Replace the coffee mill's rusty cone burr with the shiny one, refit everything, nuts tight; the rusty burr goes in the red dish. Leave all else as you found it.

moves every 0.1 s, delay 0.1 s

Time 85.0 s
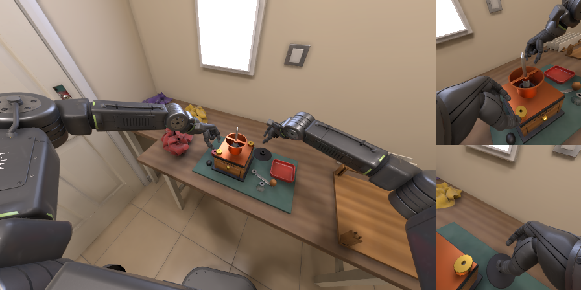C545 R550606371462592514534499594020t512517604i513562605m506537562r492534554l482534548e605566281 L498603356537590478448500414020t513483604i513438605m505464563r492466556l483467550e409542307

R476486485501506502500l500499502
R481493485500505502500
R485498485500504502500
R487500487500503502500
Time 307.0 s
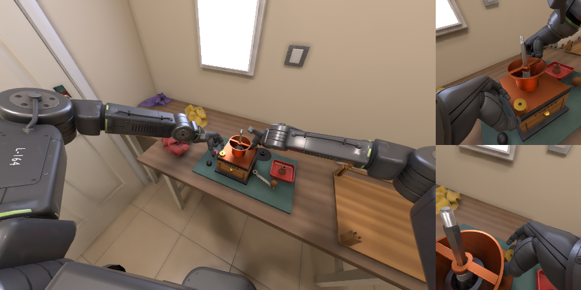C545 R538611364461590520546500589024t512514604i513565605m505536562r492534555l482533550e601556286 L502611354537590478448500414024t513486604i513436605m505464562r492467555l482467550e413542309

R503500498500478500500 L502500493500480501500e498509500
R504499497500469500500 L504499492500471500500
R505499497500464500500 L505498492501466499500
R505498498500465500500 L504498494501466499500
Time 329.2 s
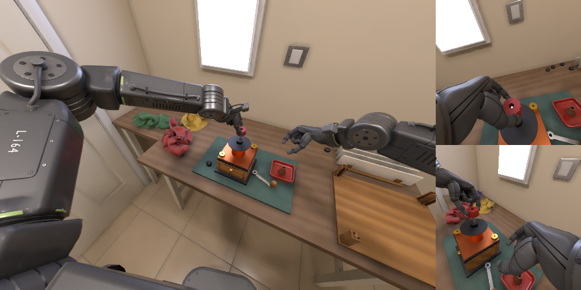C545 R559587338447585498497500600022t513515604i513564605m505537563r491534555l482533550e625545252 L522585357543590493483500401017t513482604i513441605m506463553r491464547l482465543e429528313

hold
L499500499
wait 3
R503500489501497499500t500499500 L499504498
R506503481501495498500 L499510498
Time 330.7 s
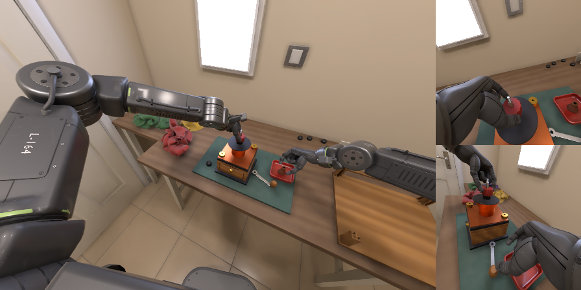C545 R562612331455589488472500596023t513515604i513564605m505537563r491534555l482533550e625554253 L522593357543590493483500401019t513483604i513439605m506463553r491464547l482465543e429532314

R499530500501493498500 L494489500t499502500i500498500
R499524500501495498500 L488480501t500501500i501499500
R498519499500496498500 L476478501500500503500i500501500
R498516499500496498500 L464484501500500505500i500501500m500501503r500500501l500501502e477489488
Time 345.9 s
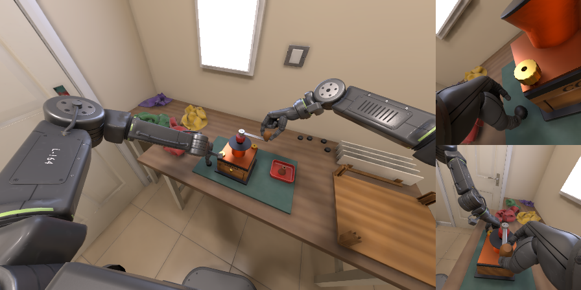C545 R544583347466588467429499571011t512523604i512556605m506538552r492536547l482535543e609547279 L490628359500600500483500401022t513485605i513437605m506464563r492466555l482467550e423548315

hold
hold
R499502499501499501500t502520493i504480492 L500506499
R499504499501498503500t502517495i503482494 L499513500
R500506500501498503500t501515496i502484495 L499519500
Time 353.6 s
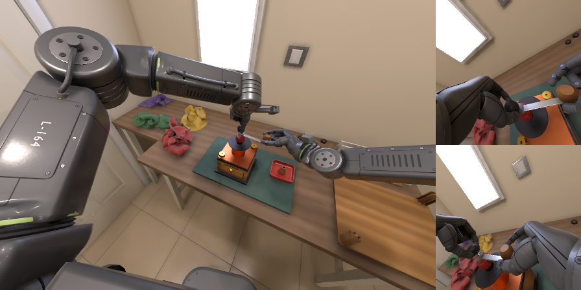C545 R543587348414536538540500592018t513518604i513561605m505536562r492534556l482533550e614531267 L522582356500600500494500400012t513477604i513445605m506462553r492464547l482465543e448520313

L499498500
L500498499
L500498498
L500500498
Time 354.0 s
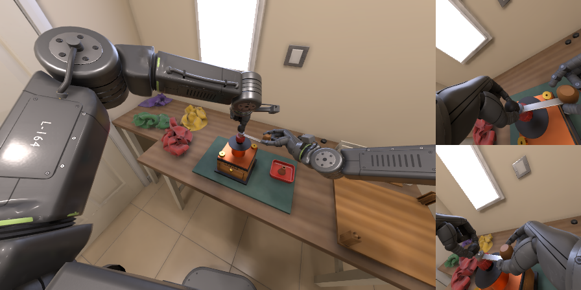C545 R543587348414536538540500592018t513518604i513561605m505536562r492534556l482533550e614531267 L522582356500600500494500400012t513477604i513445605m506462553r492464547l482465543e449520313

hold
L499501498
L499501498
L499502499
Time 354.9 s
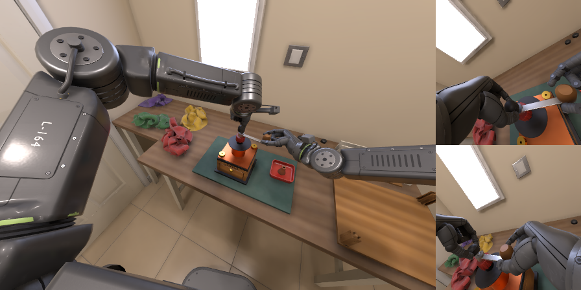C545 R543587348414536538540500592018t513518604i513561605m505536562r492534556l482533550e614531267 L522582356500600500494500400012t513477604i513445605m506462553r492464547l482465543e448521313

L498499499
L498498499
L497499499
L498500499
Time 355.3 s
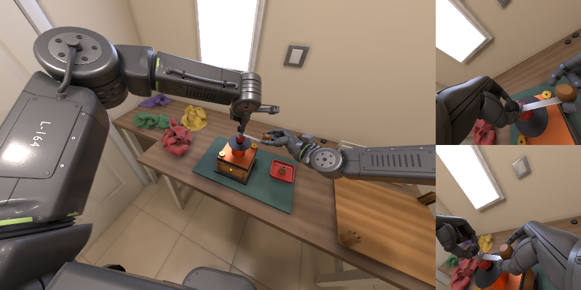C545 R543587348414536538540500592018t513518604i513561605m505536562r492534556l482533550e614531267 L522582356500600500494500400012t513477604i513445605m506462553r492464547l482465543e448520313

hold
L499501499
hold
L500501500
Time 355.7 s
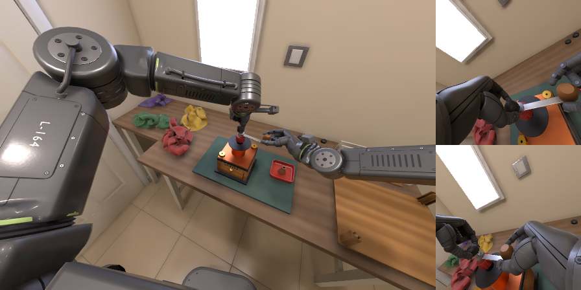C545 R543587348414536538540500592018t513518604i513561605m505536562r492534556l482533550e614531267 L522582356500600500494500400012t513477604i513445605m506462553r492464547l482465543e448521313

L500501499
L499500499
L499499501
hold
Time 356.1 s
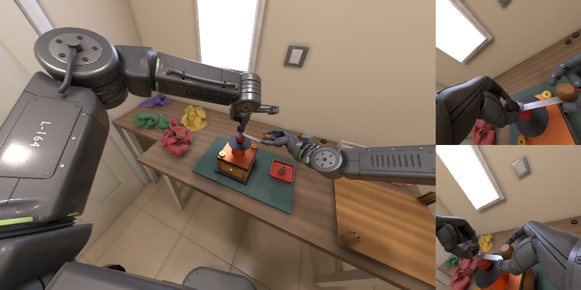C545 R543587348414536538540500592018t513518604i513561605m505536562r492534556l482533550e614531267 L522582356500600500494500400012t513477604i513445605m506462553r492464547l482465543e448521313

hold
L500498499
L500499499
hold
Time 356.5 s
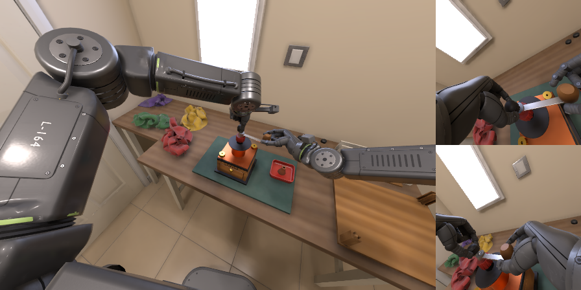C545 R543587348414536538540500592018t513518604i513561605m505536562r492534556l482533550e614531267 L522582356500600500494500400012t513477604i513445605m506462553r492464547l482465543e448521313

L499501499
L499501499t500489497i502512496
hold
L499502499
L499501499
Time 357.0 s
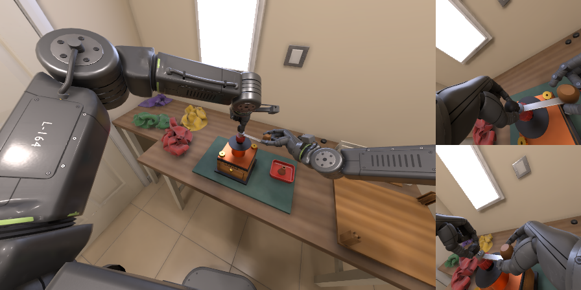C545 R543587348414536538540500592018t513518604i513561605m505536562r492534556l482533550e614531267 L522582357500600500494500400012t513478604i513445605m506462553r492464547l482465543e448521313

L499500499
L500499499
hold
L500500499
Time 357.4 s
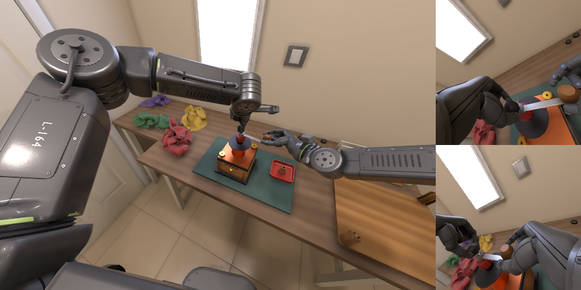C545 R543587348414536538540500592018t513518604i513561605m505536562r492534556l482533550e614531267 L522582357500600500494500400012t513478604i513445605m506462553r492464547l482465543e449521313

hold
L499501499
L500502499
L500501499t502488497i501510497
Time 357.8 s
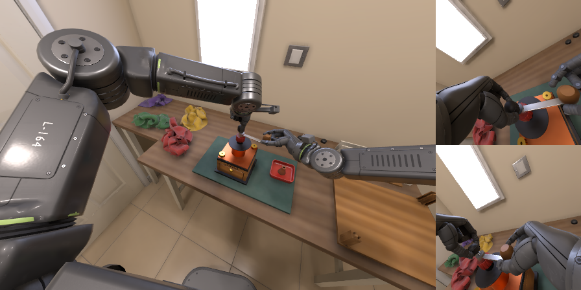C545 R543587348414536538540500592018t513518604i513561605m505536562r492534556l482533550e614531267 L522582357500600500494500400012t512478604i513445605m506462553r492464547l482465543e449521313

L500499498
hold
L499500498
L499501499
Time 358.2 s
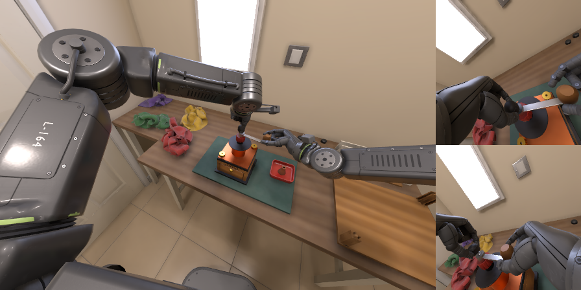C545 R543587348414536538540500592018t513518604i513561605m505536562r492534556l482533550e614531267 L522582356500600500494500400012t512478604i513445605m506462553r492464547l482465543e449521313

hold
L499502499
L500501498
L500500498
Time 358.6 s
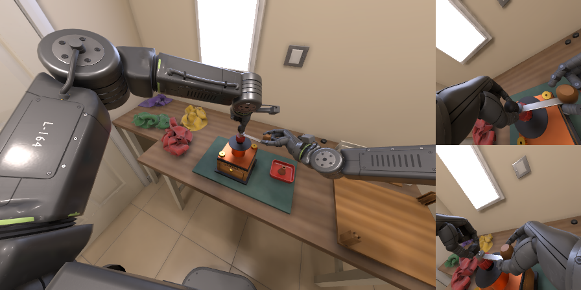C545 R543587348415536538540500592018t513518604i513561605m505536562r492534556l482533550e615531267 L522582356500600500494500400012t512478604i513445605m506462553r492464547l482465543e449521313

hold
L499500499
hold
hold
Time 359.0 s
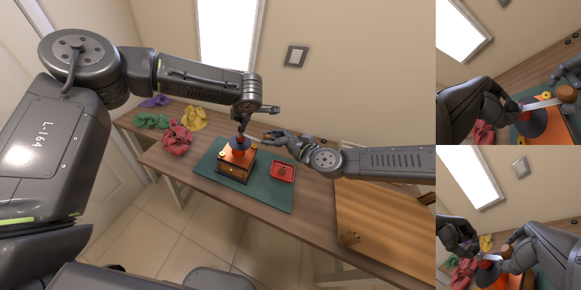C545 R543587348414536538540500592018t513518604i513561605m505536562r492534556l482533550e615531267 L522582356500600500494500400012t512477604i513445605m506462553r492464547l482465543e449521313

hold
L499499497
L499499496
L498499497
L498498499
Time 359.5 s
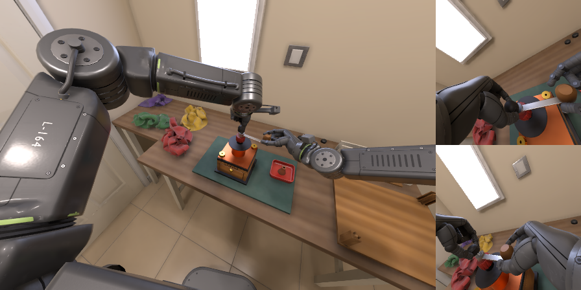C545 R543587348414536538540500592018t513518604i513561605m505536562r492534556l482533550e614531267 L522582355500600500494500400012t513477604i513445605m506462553r492464547l482465543e448521313

L497498499
L498499499
L498500499
L499501499
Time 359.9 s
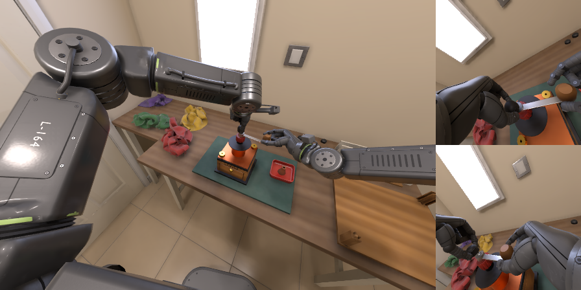C545 R543587348414536538540500592018t513518604i513561605m505536562r492534556l482533550e614531267 L522582355500600500494500400012t513478604i513445605m506462553r492464547l482465543e448521313

L499502499
L499502499
hold
hold
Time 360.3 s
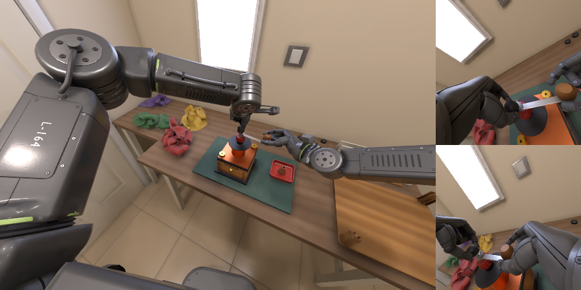C545 R543587348414536538540500592018t513518604i513561605m505536562r492534556l482533550e614531267 L522582356500600500494500400012t513478604i513445605m506462553r492464547l482465543e448521313

hold
hold
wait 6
L499500499
Lt502488497
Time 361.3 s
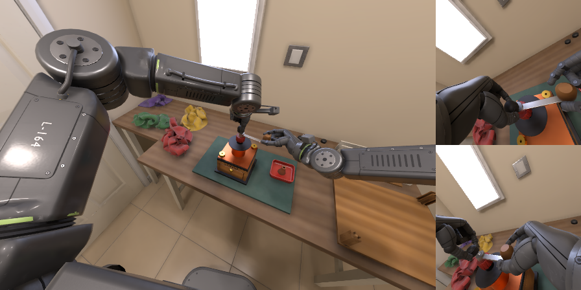C545 R543587348414536538540500592018t513518604i513561605m505536562r492534556l482533550e614531267 L522582356500600500494500400012t513478604i513445605m506462553r492464547l482465543e448521313

L499501499
hold
hold
L498499500
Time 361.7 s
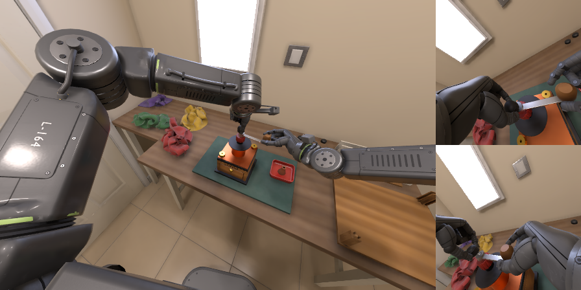C545 R543587348414536538540500592018t513518604i513561605m505536562r492534556l482533550e614531267 L522582356500600500494500400012t513478604i513445605m506462553r492464547l482465543e448521313

hold
L498499500
L498498500
L497498500
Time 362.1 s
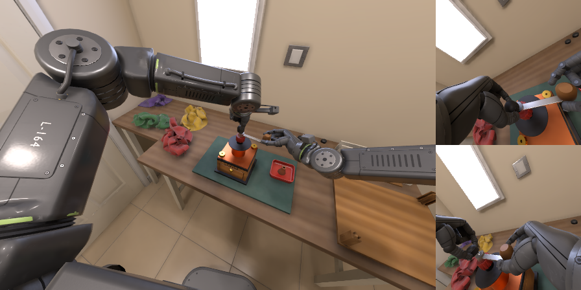C545 R543587348414536538540500592018t513518604i513561605m505536562r492534556l482533550e614531267 L522582356500600500494500400012t514478604i513445605m506462553r492464547l482465543e448521313

L498499500
L499501499
hold
L499502499
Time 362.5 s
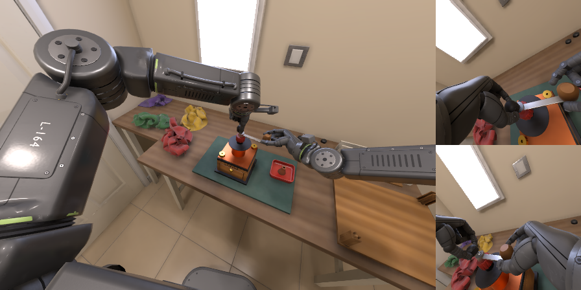C545 R543587348414536538540500592018t513518604i513561605m505536562r492534556l482533550e614531267 L521582356500600500494500400012t514478604i513445605m506462553r492464547l482465543e448521313

hold
L499501499
hold
L500499500
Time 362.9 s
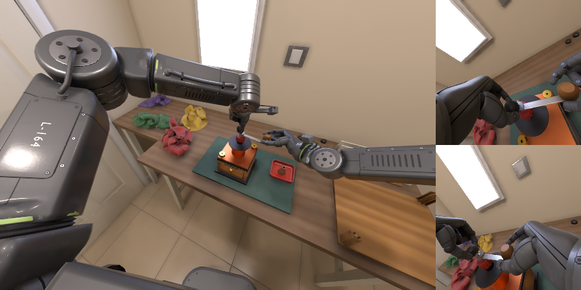C545 R543587348414536538540500592018t513518604i513561605m505536562r492534556l482533550e615531267 L521582356500600500494500400012t514478604i513445605m506462553r492464547l482465543e448521313

L499499501
hold
L498501500
hold
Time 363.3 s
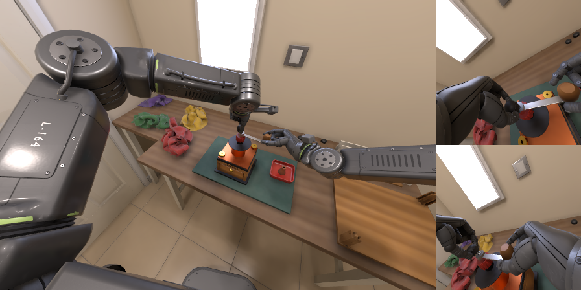C545 R543587348414536538540500592018t513518604i513561605m505536562r492534556l482533550e614531267 L521582356500600500494500400012t514478604i513445605m506462553r492464547l482465543e447521313

L499502499
L499501499
L500500500
L499499500
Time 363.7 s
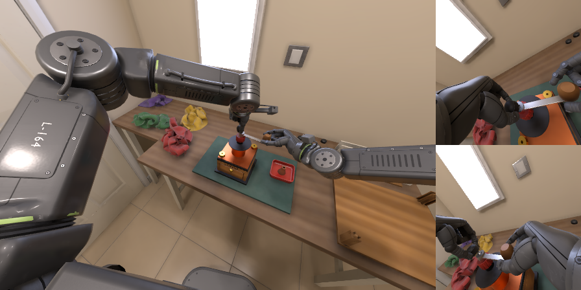C545 R543587348414536538540500592018t513518604i513561605m505536562r492534556l482533550e615531267 L521582356500600500494500400012t514478604i513445605m506462553r492464547l482465543e448522314

L499500500
hold
L499501499
hold
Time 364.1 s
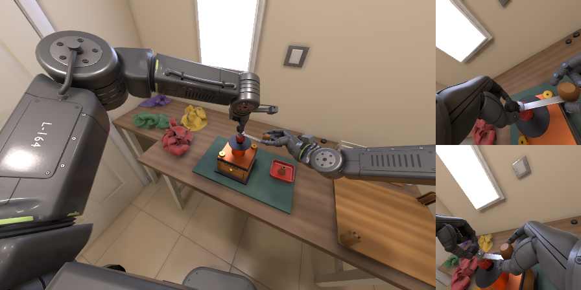C545 R543587348414536538540500592018t513518604i513561605m505536562r492534556l482533550e614531267 L521582357500600500494500400012t514478604i513445605m506462553r492464547l482465543e447522313

L500501500
L501500501
L501499501
L502499500
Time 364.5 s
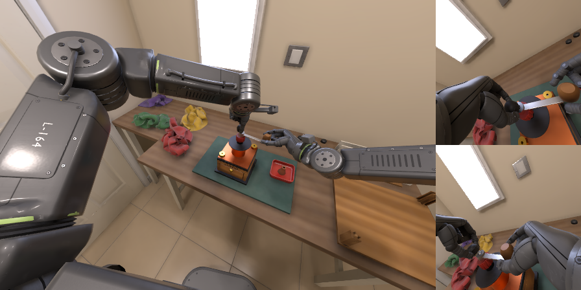C545 R543587348415536538540500592018t513518604i513561605m505536562r492534556l482533550e615531267 L522582357500600500494500400012t514478604i513445605m506462553r492464547l482465543e448522314

L502498500
hold
L500498498
L500498497
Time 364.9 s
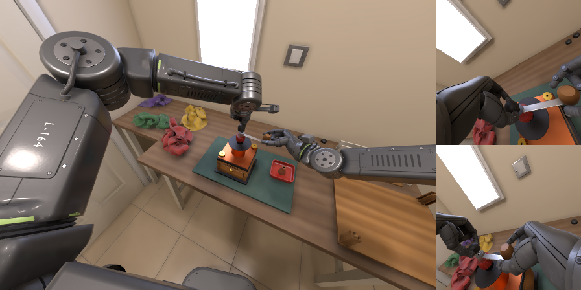C545 R543587348414536537540500592018t513518604i513561605m505536562r492534556l482533550e614531267 L522582357500600500494500400012t514478604i513445605m506462553r492464547l482465543e448522313

hold
L500499498t500488497
L499501499
hold
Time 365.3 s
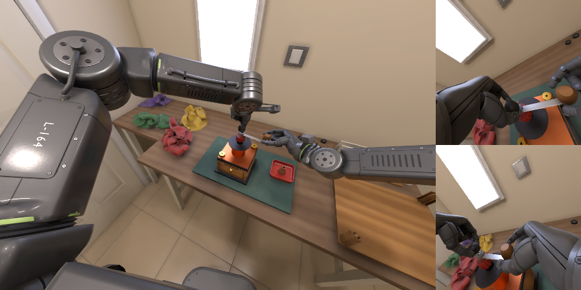C545 R543587348414536538540500592018t513518604i513561605m505536562r492534556l482533550e614531267 L523582357500600500494500400012t513478604i513445605m506462553r492464547l482465543e449522313

L499502499
hold
L499502499
hold
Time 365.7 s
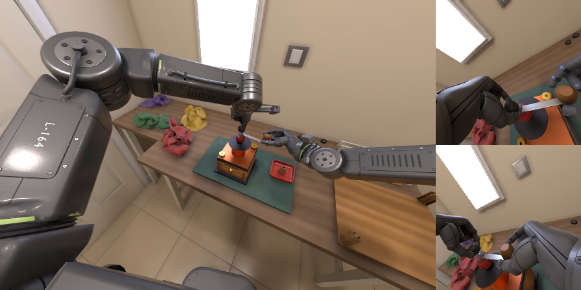C545 R543587348414536538540500592018t513518604i513561605m505536562r492534556l482533550e614531267 L523582357500600500494500400012t513478604i513445605m506462553r492464547l482465543e449522314

L498500500
L499499499
L500499498
L500499498
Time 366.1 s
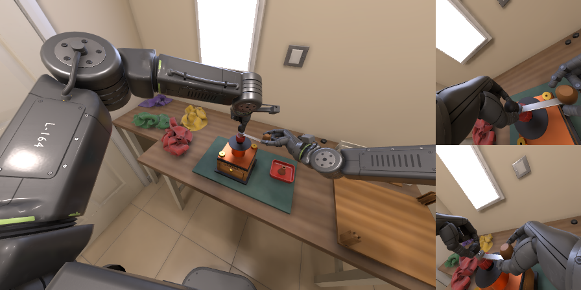C545 R543587348414536538540500592018t513518604i513561605m505536562r492534556l482533550e614531267 L523582357500600500494500400012t513478604i513445605m506462553r492464547l482465543e449522314

L499498497
hold
L499500498
hold
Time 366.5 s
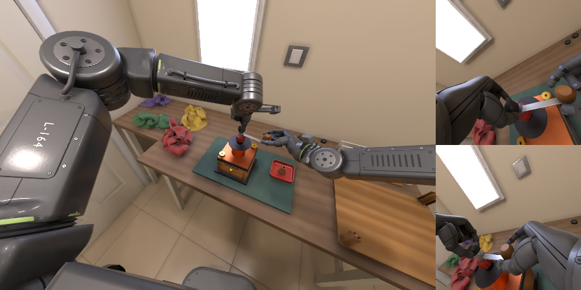C545 R543587348414536538540500592018t513518604i513561605m505536562r492534556l482533550e614531267 L523582356500600500494500400012t513478604i513445605m506462553r492464547l482465543e449522313

L500501499
L500501499
L499502499
L498501500
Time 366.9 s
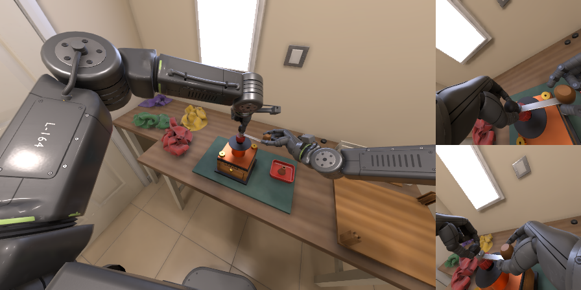C545 R543587348414536538540500592018t513518604i513561605m505536562r492534556l482533550e615531267 L523582356500600500494500400012t512478604i513445605m506462553r492464547l482465543e449522314

L499500499
L499499498
hold
L498499498
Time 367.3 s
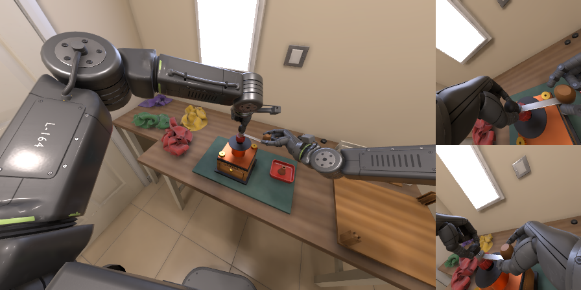C545 R543587348414536538540500592018t513518604i513561605m505536562r492534556l482533550e614531267 L523582356500600500494500400012t512477604i513445605m506462553r492464547l482465543e449522313

L497498497
hold
L498499498
L499500500
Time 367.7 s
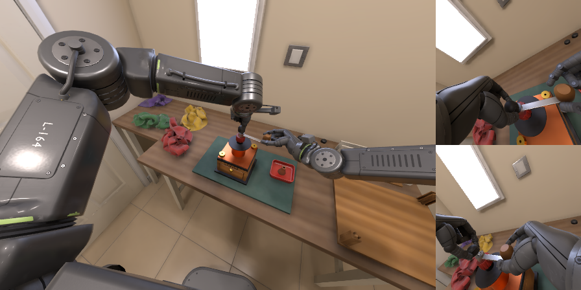C545 R543587348414536538540500592018t513518604i513561605m505536562r492534556l482533550e614531267 L522582355500600500494500400012t512478604i513445605m506462553r492464547l482465543e448522313

L499501500t502487497i501510498
L499502500
L499502499
Lt502489497i502512497
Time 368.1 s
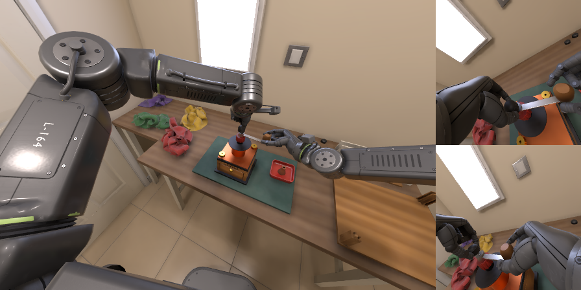C545 R543587348414536538540500592018t513518604i513561605m505536562r492534556l482533550e614531267 L522582356500600500494500400011t513476604i512444605m506462553r492464547l482465543e448522314

L499501499
L498500499
L497499498
hold
L497498499
